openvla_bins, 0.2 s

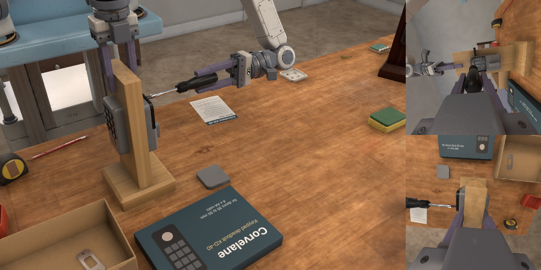R -163 -106 753, 1 80 60, -85 32 -42, 35. L -6 -128 886, -85 32 -41, 3 82 57, 33. Camera 649, -1 -80 -60

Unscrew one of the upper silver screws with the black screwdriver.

128 128 128 128 128 128 80 129 129 128 50 157 90 73
